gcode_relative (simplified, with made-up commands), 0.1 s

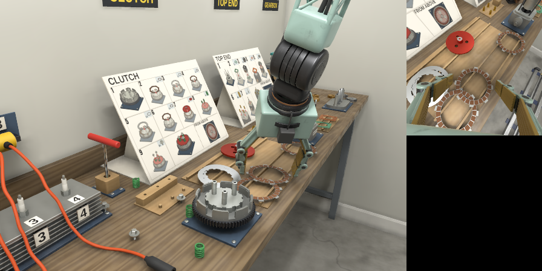R 751 -386 853, 24 -37 -90, -85 -52 -2, 131. Camera 481 374 1250, 50 -79 -36, -84 -54 2

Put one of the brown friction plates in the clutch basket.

G91 G1 X0.4 Y-0.5 Z-0.7
